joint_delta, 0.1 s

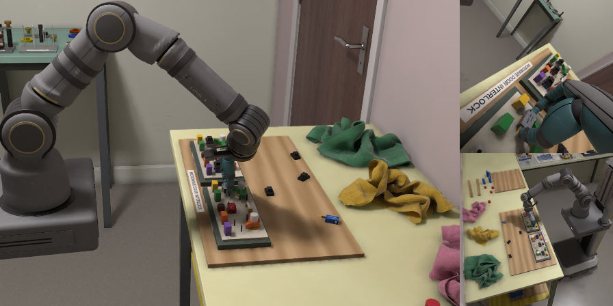R joints 3 33 -15 98 48 70 -131, 462 -5 49, 0 0 -100, 2 100 0, 14, tips 13 20 104, 13 56 105, 5 37 54. Torso joints 508. Base. Camera 169 -1134 676, 23 88 -43, 97 -23 4

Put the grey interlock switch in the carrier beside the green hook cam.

R501506502501503495494486t500511498i501489497m500500500 B500500500
